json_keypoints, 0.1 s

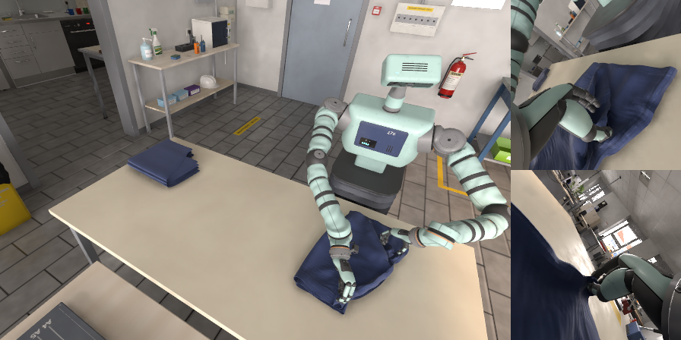R 730 64 37, 48 7 -87, 72 54 44, 0, tips 14 38 102, 18 49 105, 2 45 104. L 435 176 36, -1 0 -100, 40 91 -1, 40, tips 12 -13 104, 18 -66 105, 3 -66 105. Base. Camera 1228 6 811, -71 -38 -60, -50 86 5
{"right": {"points": [671.5, 56.4, 141.8, 722.4, 58.8, 32.7, 736.7, 69.7, 41.5], "thumb": [14.0, 38.0, 101.8], "index": [18.3, 48.9, 105.3], "middle": [1.6, 44.6, 103.6]}, "left": {"points": [436.2, 177.0, 155.9, 447.3, 203.8, 35.7, 423.1, 149.1, 36.2], "thumb": [12.5, -13.4, 104.4], "index": [17.8, -65.8, 105.2], "middle": [3.3, -65.9, 105.0]}, "base": [0.0, 0.0, 0.000]}

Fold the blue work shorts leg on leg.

{"right": {"points": [671.4, 56.6, 141.9, 722.3, 59.0, 32.8, 736.6, 69.9, 41.6], "thumb": [18.4, 66.6, 83.7], "index": [15.9, 22.7, 91.2], "middle": [4.3, 36.9, 98.9]}, "left": {"points": [435.4, 176.6, 143.3, 447.3, 203.3, 23.0, 421.7, 148.7, 23.5], "thumb": [12.6, -13.2, 104.4], "index": [18.0, -66.0, 105.1], "middle": [3.3, -65.7, 105.0]}}
